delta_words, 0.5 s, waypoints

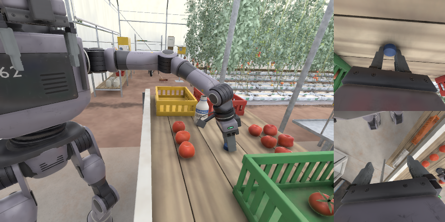R -260 46 349, 0 100 0, 63 0 78, 94. L 254 336 469, 35 94 0, 2 0 100, 32. Camera 356, 2 40 91, 100 -4 0

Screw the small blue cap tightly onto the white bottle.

L left 8 up 67 away 24 ccw 11 tipleft 1 close 32
